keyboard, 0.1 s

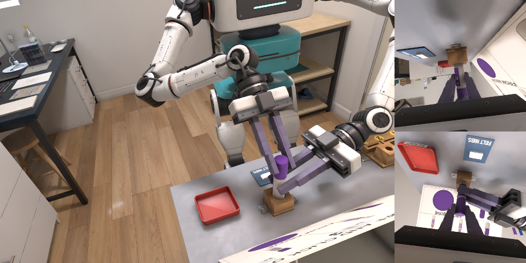R 128 400 385, 20 71 -68, 96 0 28, 29. L 125 458 387, -89 33 -32, 34 0 -94, 27. Base. Camera 540, -9 59 80, 99 14 0

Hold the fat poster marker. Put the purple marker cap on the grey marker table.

R> r5 x29 L> x27
